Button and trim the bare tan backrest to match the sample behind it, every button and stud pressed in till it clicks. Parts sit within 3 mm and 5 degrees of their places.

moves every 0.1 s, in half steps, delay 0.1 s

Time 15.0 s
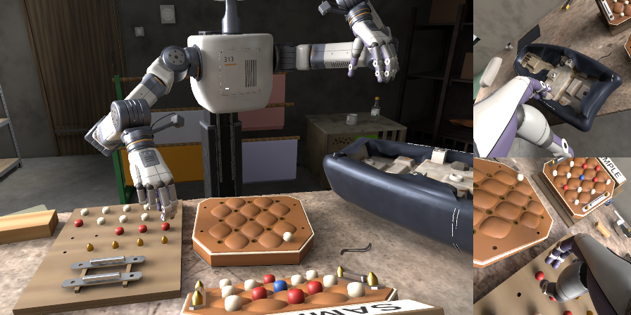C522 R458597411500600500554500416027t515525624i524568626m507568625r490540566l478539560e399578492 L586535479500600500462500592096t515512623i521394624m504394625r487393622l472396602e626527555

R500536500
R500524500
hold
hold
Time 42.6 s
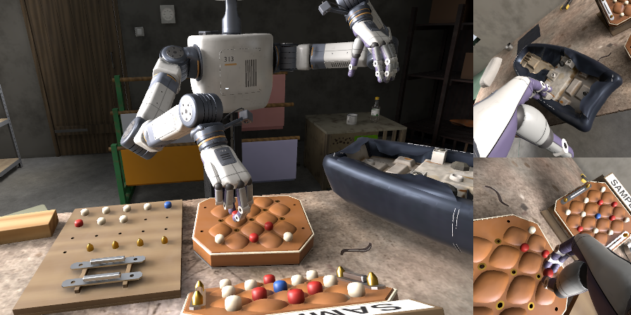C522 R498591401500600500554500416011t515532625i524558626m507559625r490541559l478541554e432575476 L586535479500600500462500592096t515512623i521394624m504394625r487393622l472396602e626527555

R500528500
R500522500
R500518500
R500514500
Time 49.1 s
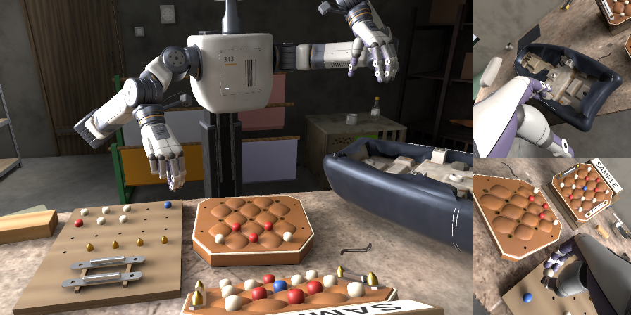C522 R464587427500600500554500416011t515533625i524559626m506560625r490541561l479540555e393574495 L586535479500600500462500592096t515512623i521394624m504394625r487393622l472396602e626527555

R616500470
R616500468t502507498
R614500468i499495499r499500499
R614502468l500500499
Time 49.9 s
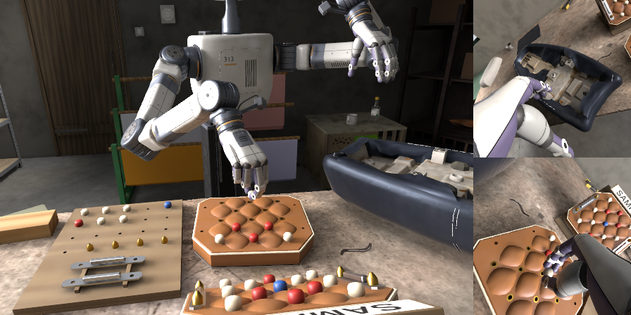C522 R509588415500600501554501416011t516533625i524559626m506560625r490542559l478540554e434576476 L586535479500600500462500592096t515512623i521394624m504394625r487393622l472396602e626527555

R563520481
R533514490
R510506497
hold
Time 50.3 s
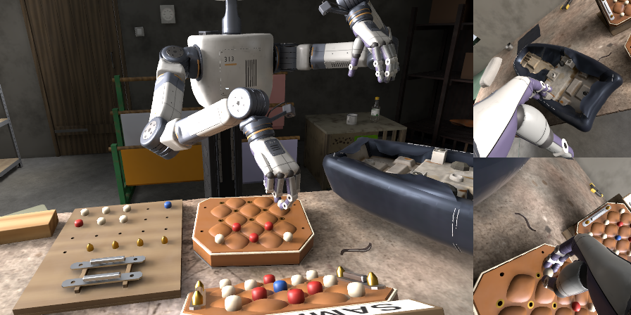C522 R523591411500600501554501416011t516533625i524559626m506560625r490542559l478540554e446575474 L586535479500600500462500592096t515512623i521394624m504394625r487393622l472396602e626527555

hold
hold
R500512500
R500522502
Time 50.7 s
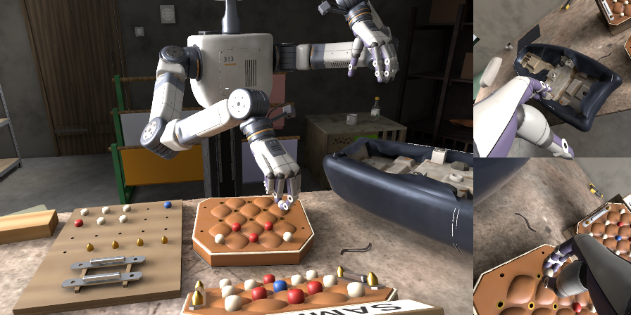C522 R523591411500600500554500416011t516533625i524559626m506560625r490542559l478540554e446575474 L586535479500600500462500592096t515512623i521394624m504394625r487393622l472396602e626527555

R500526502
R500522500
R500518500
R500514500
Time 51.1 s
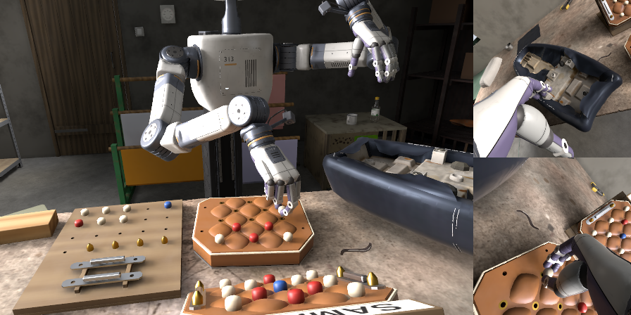C522 R523596411500600500554500416011t516533625i524559626m506560625r490542559l478540554e446577476 L586535479500600500462500592096t515512623i521394624m504394625r487393622l472396602e626527555

R500512500
R498512500
R498510500
hold
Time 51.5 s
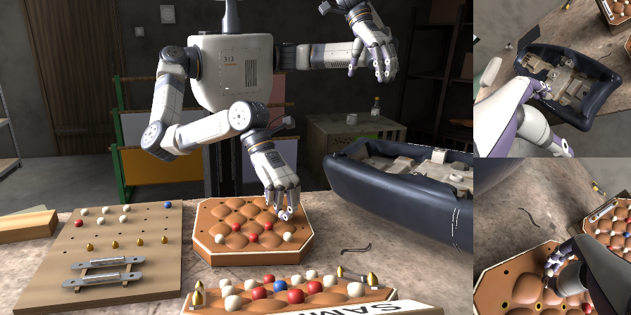C522 R523598411500600500554500416011t516533625i524559626m506560625r490542559l478540554e446578476 L586535479500600500462500592096t515512623i521394624m504394625r487393622l472396602e626527555

hold
R500500500t500504499i500498499m500499499
Rt500499500i500499500m500499500
R500498500t500498500i500502500m500502500
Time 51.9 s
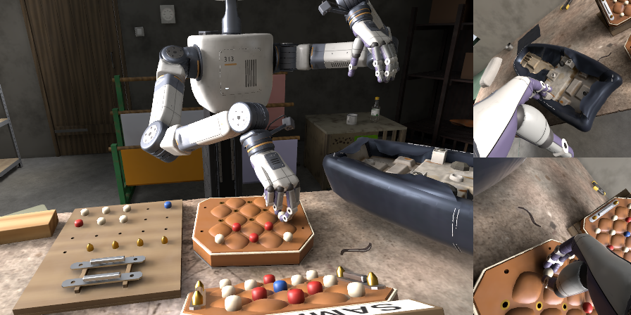C522 R523599411500600500554500416011t516533625i524559626m506560625r490542559l478540554e445578476 L586535479500600500462500592096t515512623i521394624m504394625r487393622l472396602e626527555

R500494500t500496500i499504500m500504500
R500488500t500492500i499511499m500510500r500500502l500500501
R498478502t500494500m500507500r500498503l501499503
R490462505i500505499r501498503l501498503
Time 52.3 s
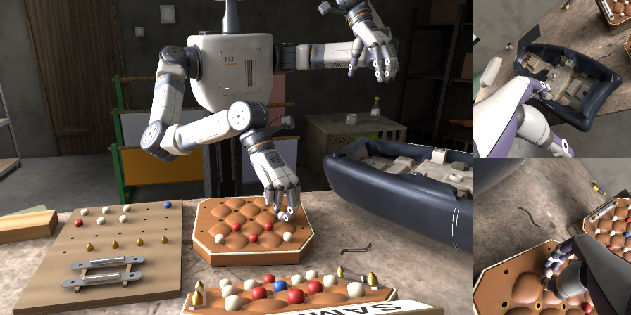C522 R523598411500600500554500416020t515528625i524563626m507564625r490542560l478540554e445578476 L586535479500600500462500592096t515512623i521394624m504394625r487393622l472396602e626527555

R473450509t500500499r501499503l501499503
R445450517i500499500m500499500r500500502
R418462528r500500502l500500502
R400480535r500500502
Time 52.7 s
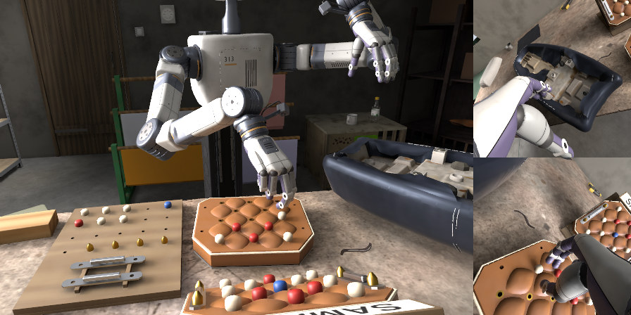C522 R518589413500600500554500416028t515526624i524569625m507568625r490540564l479539557e442576475 L586535479500600500462500592096t515512623i521394624m504394625r487393622l472396602e626527555

R394494538l500500502
R394500538
R394500538
R394500536
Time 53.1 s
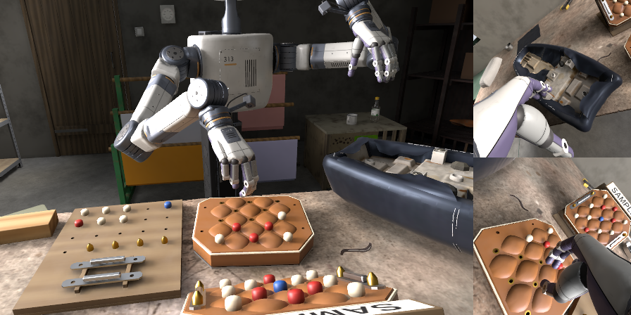C522 R498587420500600500554499416027t515526624i523568625m506568625r490540566l479539560e423578480 L586535479500600500462500592096t515512623i521394624m504394625r487393622l472396602e626527555

R394502536
R394504536
R394508536
R398514536
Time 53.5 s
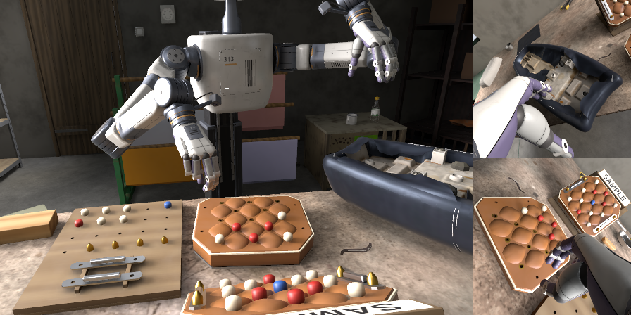C522 R477587428500600500554500416027t515526624i523568625m506568625r490540566l479539560e404578489 L586535479500600500462500592096t515512623i521394624m504394625r487393622l472396602e626527555

R406520535
R422520528
R443518519
R471510508
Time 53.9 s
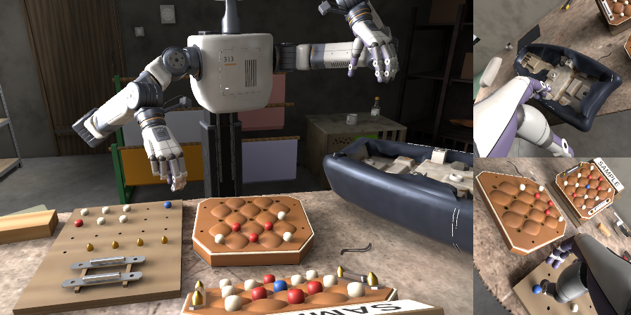C522 R458590434500600500554500416027t515526624i523568625m506568625r490540566l479539560e385573503 L586535479500600500462500592096t515512623i521394624m504394625r487393622l472396602e626527555

R490506501
hold
hold
hold
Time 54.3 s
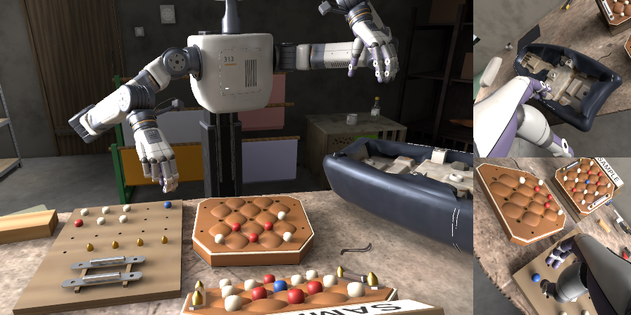C522 R454592435500600500554500416027t515526624i523568625m506568625r490540566l479539560e382571506 L586535479500600500462500592096t515512623i521394624m504394625r487393622l472396602e626527555

R498524502
R498548502
R500558502
R500548500
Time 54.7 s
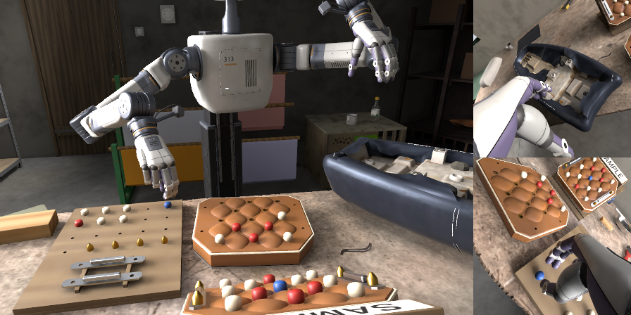C522 R454597436500600500554500416027t515526624i523568625m506568625r490540566l479539560e382573508 L586535479500600500462500592096t515512623i521394624m504394625r487393622l472396602e626527555

R500534500
R500524500
hold
R500506500
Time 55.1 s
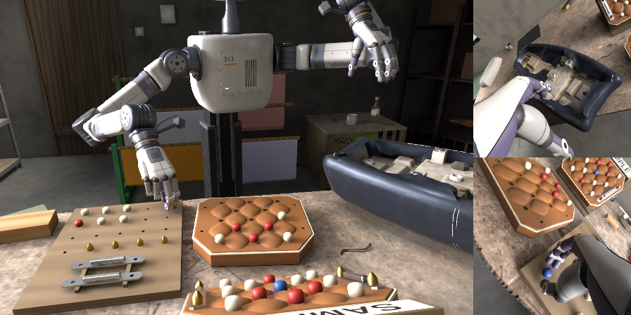C522 R454604436500600500554500416027t515526624i523568625m506568625r490540566l479539560e382575511 L586535479500600500462500592096t515512623i521394624m504394625r487393622l472396602e626527555

hold
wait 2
Rt500503500i500495500m500495500
hold
Rt500503501i500495500m500495500
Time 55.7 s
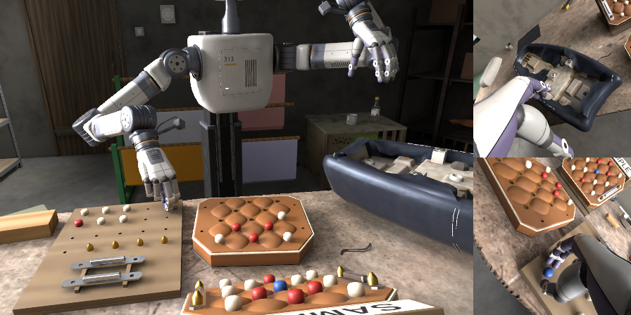C522 R454604436500600500554500416026t515526624i523567625m506567625r490540566l479539560e382576511 L586535479500600500462500592096t515512623i521394624m504394625r487393622l472396602e626527555

Rt500503501i500495500m500495500
Rt500504500i500495500m500495500
Rt500505500i500495500m500495500
R500500500t500506500i500495500m500497500
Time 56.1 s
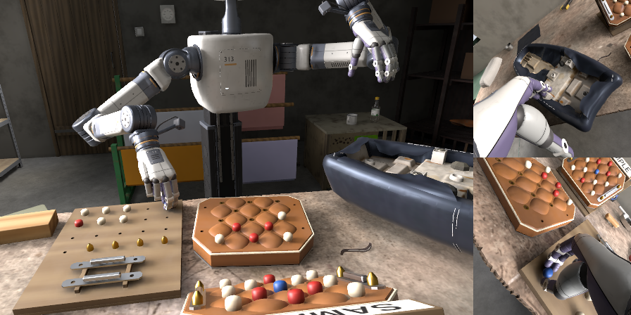C522 R454604436500600500554500416015t515530625i524561626m506560625r490540566l479539560e382576511 L586535479500600500462500592096t515512623i521394624m504394625r487393622l472396602e626527555

Rt500502499i500499499m500499499
Rt500506498i499497499m500497498r500501499l500501498
Rr500500497l501500497
R500496500t500507498i499496499m500496499l501500497
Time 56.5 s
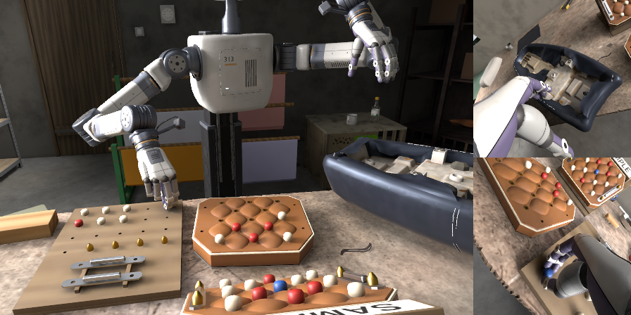C522 R454604436500600500554500416012t515532625i524559625m507559625r490540565l478539559e382576511 L586535479500600500462500592096t515512623i521394624m504394625r487393622l472396602e626527555

R500486500r500500497l501500497
R502470500r500500497
R504452498l500501498
R516436493
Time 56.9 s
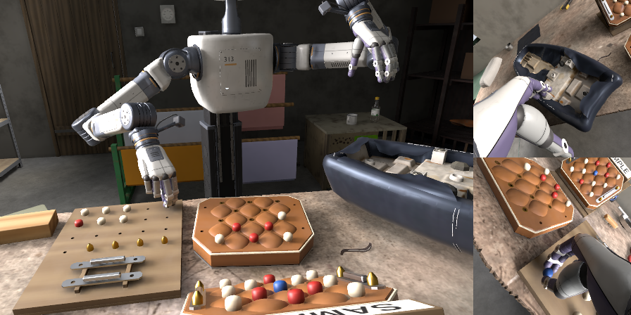C522 R454602436500600500554500416011t515532624i523559626m507558626r491540561l479539556e382575510 L586535479500600500462500592096t515512623i521394624m504394625r487393622l472396602e626527555

R539426480r499501499l500501499
R566438468
R588462457
R601486453r500501499l500500499
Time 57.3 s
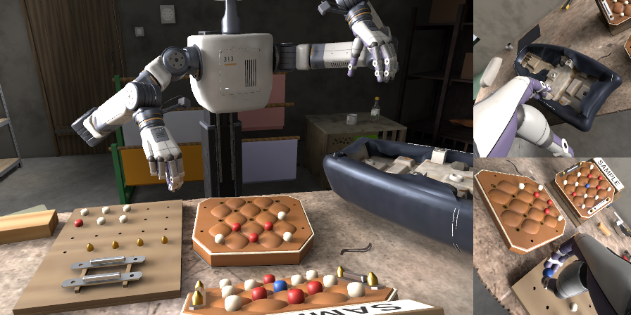C522 R461589432500600500554500416011t515532624i523559626m507558626r490541560l479540554e388573500 L585535479500600500462500592096t515512623i521394624m504394625r487393622l472396602e626527555

R605496452
R603500452
R603504452
R601510451
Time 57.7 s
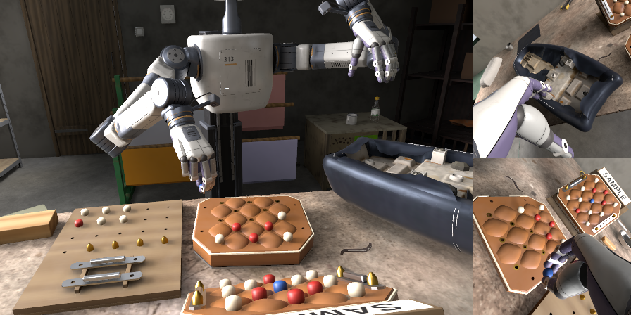C522 R481587423500600501554501416011t515532624i523559626m507558626r490541559l478540553e408577485 L586535479500600500462500592096t515512623i521394624m504394625r487393622l472396602e626527555

R599516451
R586520459
R566522470
R541518480
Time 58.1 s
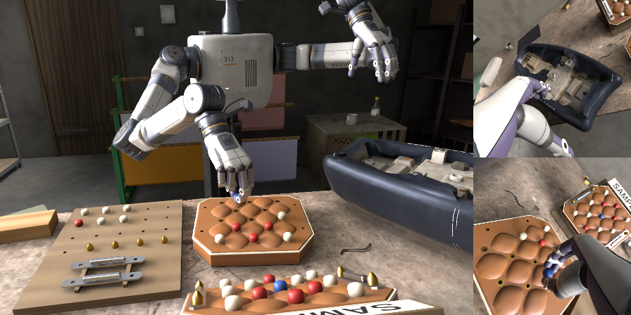C522 R500589413500600501554501416011t515532624i523559626m507558626r490542559l478540553e427577478 L586535479500600500462500592096t515512623i521394624m504394625r487393622l472396602e626527555

hold
R504502496
hold
hold
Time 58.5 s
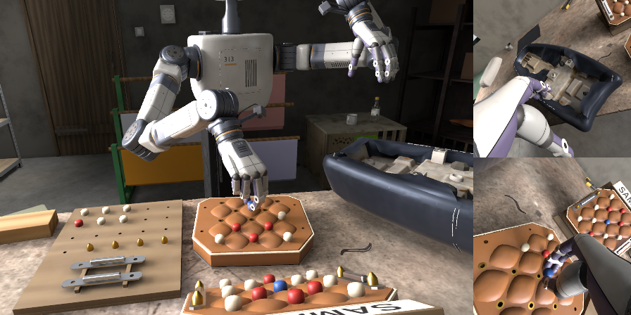C522 R506591411500600500554500416011t515532624i523559626m507558626r490542559l478540553e432577477 L586535479500600500462500592096t515512623i521394624m504394625r487393622l472396602e626527555

R500512502
R500522502
R500526500
R500522498
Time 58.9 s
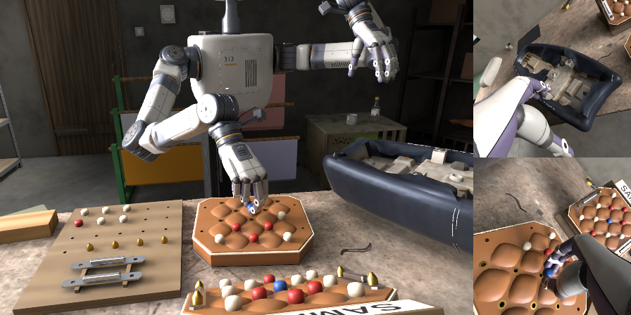C522 R506594411500600500554500416011t515532624i523559626m507558626r490542559l478540553e432578477 L586535479500600500462500592096t515512623i521394624m504394625r487393622l472396602e626527555

R500518500
R500516502
R500514500
R500512500
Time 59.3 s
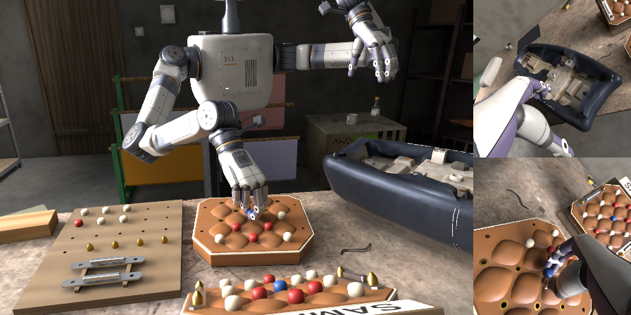C522 R506598411500600500554500416011t515532624i523559626m507558626r490542559l478540553e432579478 L586535479500600500462500592096t515512623i521394624m504394625r487393622l472396602e626527555

R500508500
Rt501506499m499496498
hold
hold
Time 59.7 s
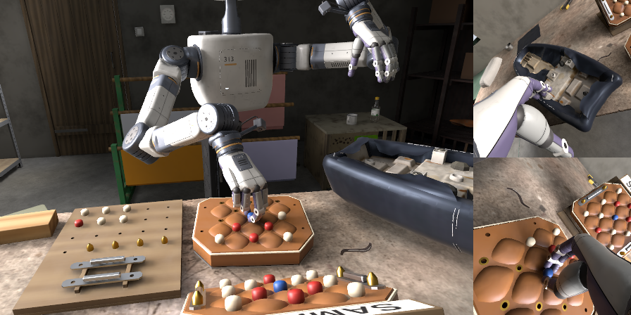C522 R506599411500600500554500416011t515532624i523559626m506558625r490542559l478540553e432580479 L586535479500600500462500592096t515512623i521394624m504394625r487393622l472396602e626527555

R500500500t500503499i500498499m500498499
R500498500t500500499i500500501m501500500
Rt500498500i500502500m501503500
R500494500t500496500i500504500m500505500
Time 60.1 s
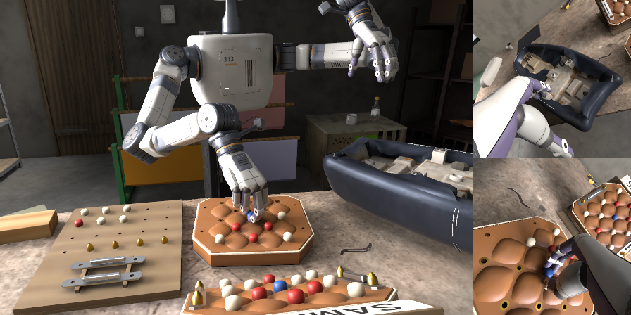C522 R506599411500600500554500416013t515531624i524560626m507559626r490542559l478540553e432580479 L586535479500600500462500592096t515512623i521394624m504394625r487393622l472396602e626527555

R500488500t500492500i500509499m500510500r500500502l500500502
R498478500t500495500r500498503l500500503
R488462501t500498500i500505500m500504500r500498503l500500503
R472448502i500501500r500498503
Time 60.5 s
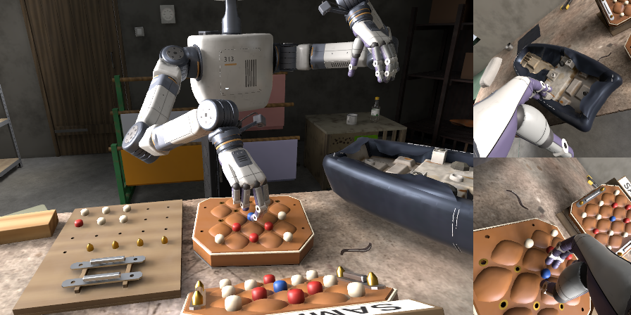C522 R506596411500600500554500416028t515525624i524568625m507568626r490540561l478540556e432579478 L586535479500600500462500592096t515512623i521394624m504394625r487393622l472396602e626527555

R440450507r500500502l500500502
R409464511r500500502
R389482512r500500502
R385492512r500500502l501500501
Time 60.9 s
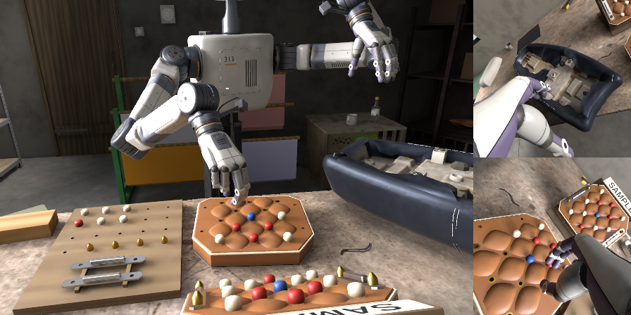C522 R492587413500600500554500416027t515526624i524568625m507568625r490539564l478540558e424576478 L586535479500600500462500592096t515512623i521394624m504394625r487393622l472396602e626527555

R385498512
R387500514r500501501l500499501
R387500514l500499501
R387502514
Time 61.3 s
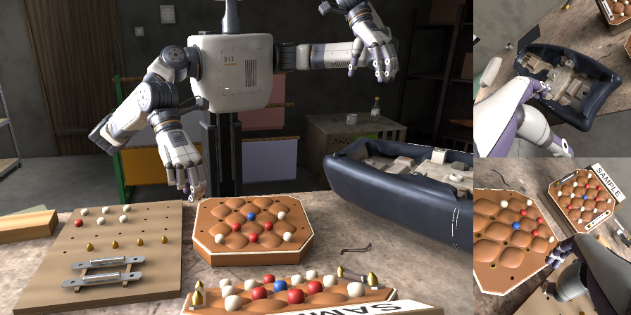C522 R470587415500600500554500416027t515526624i524568625m507568625r490540566l478540559e406575486 L586535479500600500462500592096t515512623i521394624m504394625r487393622l472396602e626527555

R385504512
R385508512
R389512512
R397518512
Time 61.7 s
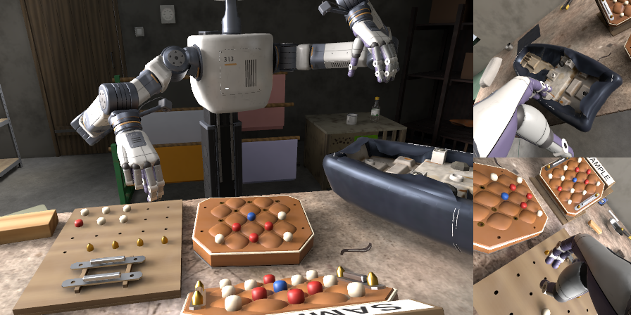C522 R447588418500600500554500416027t515526624i524568625m507568625r490540566l478539559e389570497 L586535479500600500462500592096t515512623i521394624m504394625r487393622l472396602e626527555

R415520509
R438518507
R468512504
R488506501
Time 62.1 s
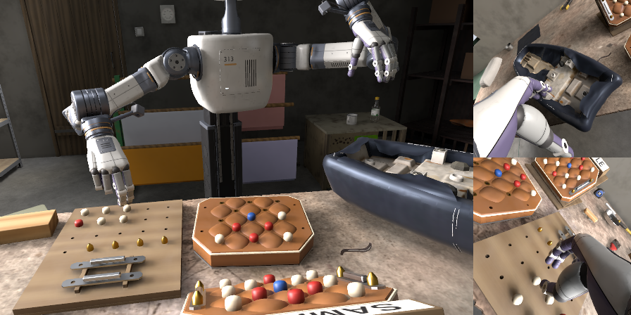C522 R432591419500600500554500416027t515526624i524568625m507568625r490540566l478539559e379565506 L586535479500600500462500592096t515512623i521394624m504394625r487393622l472396602e626527555

hold
hold
hold
R500526500
R500548500
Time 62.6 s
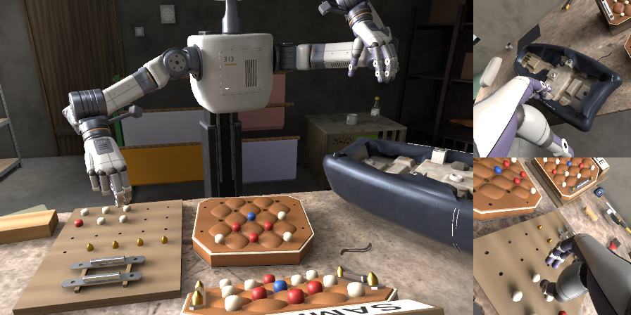C522 R431592419500600500554500416027t515526624i524568625m507568625r490540566l478539559e378565507 L586535479500600500462500592096t515512623i521394624m504394625r487393622l472396602e626527555

R500558502
R500548500
R500534500
R500524500
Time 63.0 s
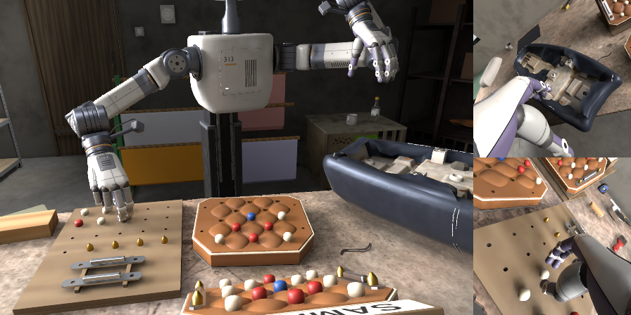C522 R431602419500600500554500416027t515526624i524568625m507568625r490540566l478539559e379569509 L586535479500600500462500592096t515512623i521394624m504394625r487393622l472396602e626527555

R500512500
hold
R500500500
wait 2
Rt500505500i500495500m500495500
hold
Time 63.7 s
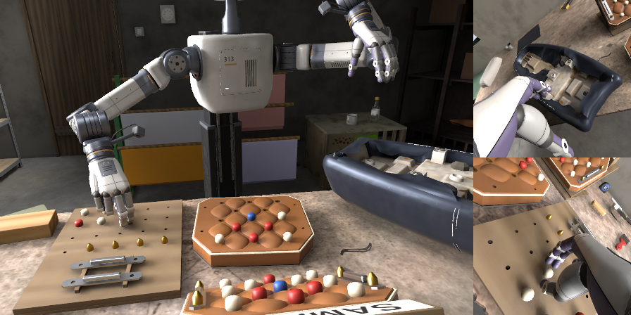C522 R431604420500600500554500416027t515526624i524568625m507568625r490540566l478539559e379570510 L586535479500600500462500592096t515512623i521394624m504394625r487393622l472396602e626527555

Rt500505500i500495500m500494500
Rt500504500i500495500m500494500
Rt499504500i500495500m500494500
Rt499504500i500495500m500494500
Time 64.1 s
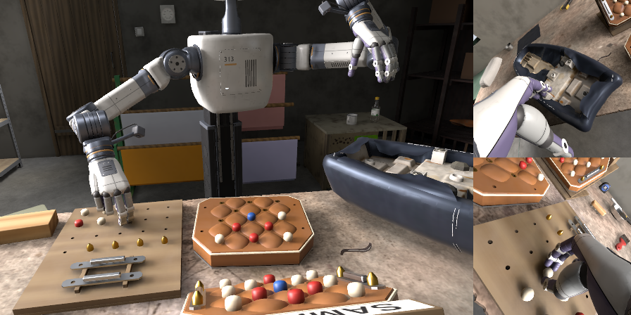C522 R431604420500600500554500416015t516531624i524562625m507561626r490540566l478539559e379570510 L586535479500600500462500592096t515512623i521394624m504394625r487393622l472396602e626527555

Rt499500500i500494500m500499500
Rt500504499i500499500m499498499
Rt501508498i499498499m499496498r500500498l501500498
Rt501508498i499499499r500500497
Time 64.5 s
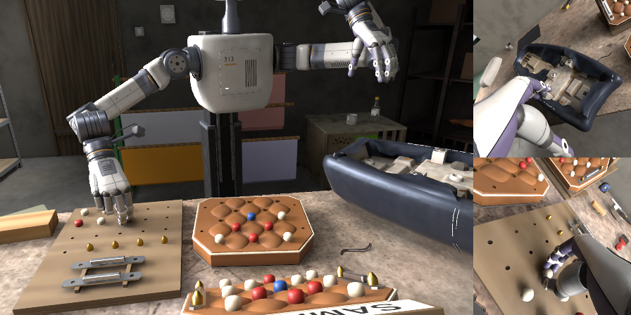C522 R431604420500600500554500416012t515531625i524558626m507559626r490540566l478539559e379570510 L586535479500600500462500592096t515512623i521394624m504394625r487393622l472396602e626527555

R500496500t501506499r500500497l500500497
R500488500m500497499r500500497
R502470500l500501498
R504452498r500501498
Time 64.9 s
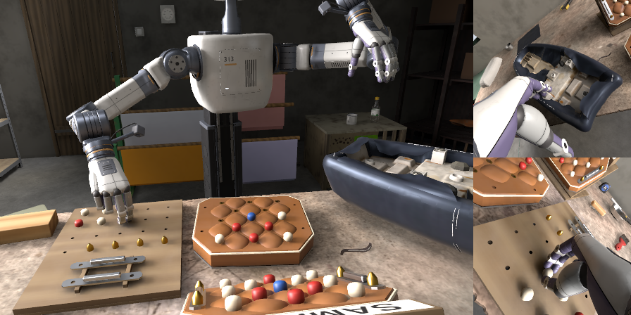C522 R431603420500600500554500416011t516532625i524559626m506558626r490540563l479539556e379570510 L586535479500600500462500592096t515512623i521394624m504394625r487393622l472396602e626527555

R520436497
R544428492
R573436488
R597460483t499505498
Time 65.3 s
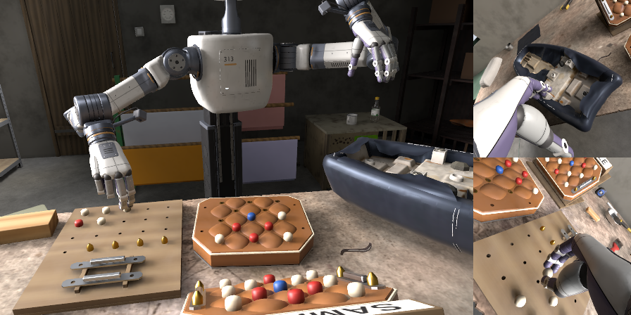C522 R435592419500600500554500416011t516532625i524559626m506559626r490541561l479540555e380566506 L586535479500600500462500592096t515512623i521394624m504394625r487393622l472396602e626527555

R611486482
R617498480
R617500482
R615502482
